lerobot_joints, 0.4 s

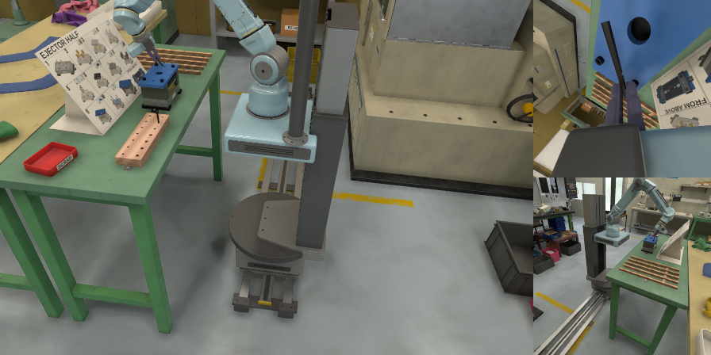R joints 15 35 16 99 -51 83 -138, 514 -88 976, -34 -28 -90, 71 55 -44, 6. Torso joints 515. Base. Camera -92 1323 1597, 8 -77 -63, -99 -14 4
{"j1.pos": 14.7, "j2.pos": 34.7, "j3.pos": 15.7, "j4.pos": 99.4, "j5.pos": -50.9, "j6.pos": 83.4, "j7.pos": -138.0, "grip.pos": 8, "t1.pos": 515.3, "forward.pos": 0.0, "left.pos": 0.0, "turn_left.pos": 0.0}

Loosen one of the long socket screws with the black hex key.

{"j1.pos": 20.7, "j2.pos": 31.2, "j3.pos": 19.3, "j4.pos": 104.2, "j5.pos": -42.6, "j6.pos": 69.9, "j7.pos": -134.9, "grip.pos": 0, "t1.pos": 515.3, "forward.pos": 0.0, "left.pos": -0.2, "turn_left.pos": 0.0}
